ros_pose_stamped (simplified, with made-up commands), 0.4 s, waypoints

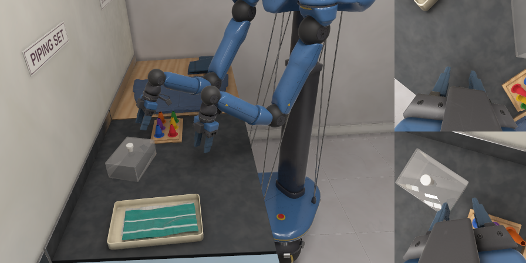R 684 -164 941, 44 -6 -90, -6 -100 3, 56. L 537 117 918, 21 -4 -98, 22 -97 8, 46. Base. Camera 1080 1098 1692, -40 -75 -53, -86 51 -6
right_pose: {position: {x: 0.6843, y: -0.1637, z: 0.9407}, orientation: {x: 0.974, y: -0.025, z: 0.224, w: 0.023}}
right_gripper: {position: 0.0562}
left_pose: {position: {x: 0.5371, y: 0.1170, z: 0.9176}, orientation: {x: 0.988, y: 0.114, z: 0.100, w: 0.031}}
left_gripper: {position: 0.0461}
base: {forward: 0.0000, left: 0.0000, turn_left: 0.000}

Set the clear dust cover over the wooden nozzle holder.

right_pose: {position: {x: 0.7600, y: -0.1018, z: 0.9477}, orientation: {x: 0.970, y: -0.005, z: 0.245, w: 0.004}}
left_pose: {position: {x: 0.5378, y: 0.1203, z: 0.9172}, orientation: {x: 0.988, y: 0.114, z: 0.100, w: 0.031}}
base: {forward: 0.0000, left: 0.0001, turn_left: 0.000}
